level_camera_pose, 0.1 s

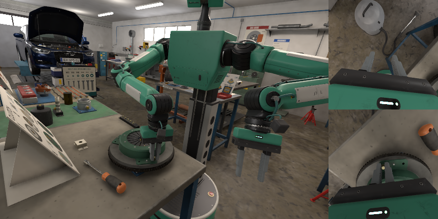R -3 371 521, 0 100 0, -94 0 -33, 9. L 264 293 366, -8 94 -33, -96 1 27, 46. Base. Camera 445, 3 33 94, 100 -9 0
R499593380500600500406500467009 L566573341492594467404501527046 B500500500

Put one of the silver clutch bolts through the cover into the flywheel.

R499593381500600500406500467000
